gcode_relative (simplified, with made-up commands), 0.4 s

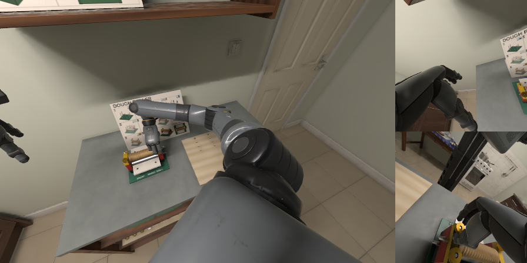R 518 -271 133, 0 0 -100, -76 66 0, 29, tips 17 24 123, 26 70 124, 6 69 125, -13 40 66. L 604 57 431, 0 0 -100, -100 0 0, 96, tips 17 13 122, 29 -106 123, 6 -107 125, -18 -107 121. Base. Head -53 47. Camera 98 -64 711, 41 -54 -73, -80 -61 0

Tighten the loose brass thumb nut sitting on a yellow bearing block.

T1 G91 G1 X-0.5 Y-0.4 Z-0.6 A0.0 B0.0 C-19.4 S12.5
T1 M100 (thumb) 0.3 6.8 0.6
T1 M100 (index) -1.1 -9.9 0.0
T1 M100 (middle) 0.0 -7.6 0.7
